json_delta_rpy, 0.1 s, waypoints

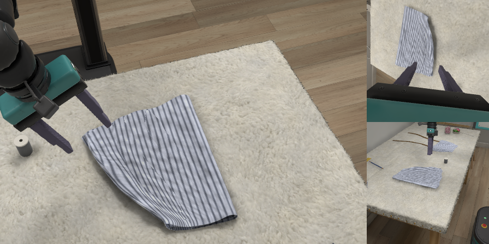R 713 97 130, -8 33 -94, 18 -92 -34, 74. Camera 1272 126 800, -61 17 -77, 29 96 -2

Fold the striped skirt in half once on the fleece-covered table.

{"arm": {"position": {"x": 18.6, "y": -0.1, "z": 25.3}, "rotation": {"roll": -6.0, "pitch": -1.9, "yaw": -3.4}, "grip": 0.62}}
